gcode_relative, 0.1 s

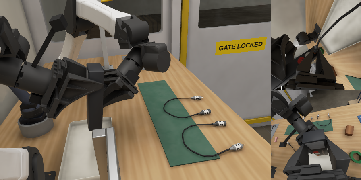R 224 -167 1072, 83 17 -53, 15 -98 -8, 56. L 205 -119 973, -65 -57 -50, 59 3 -80, 13. Camera 257 -609 1255, 11 89 -45, 99 -15 -6

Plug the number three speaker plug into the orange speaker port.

T1 G91 G1 X0.0 Y0.0 Z0.0 A0.1 B0.0 C-0.1 S50.3
T2 G91 G1 X0.0 Y0.0 Z0.0 A0.0 B0.0 C0.0 S8.4
